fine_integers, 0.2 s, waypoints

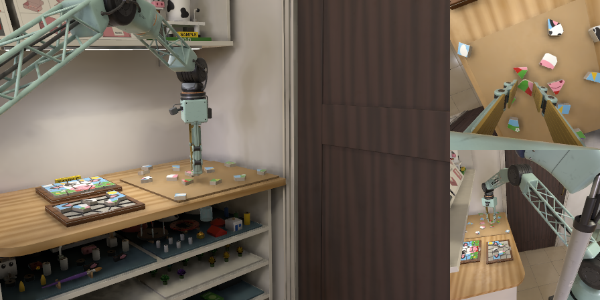R 943 437 67, 0 0 -100, 48 88 1, 44. Base. Camera -5 -884 425, 62 76 -18, 77 -64 -3
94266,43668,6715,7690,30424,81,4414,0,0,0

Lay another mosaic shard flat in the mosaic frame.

88520,42487,7615,8892,30145,-34,3444,17,-4,2
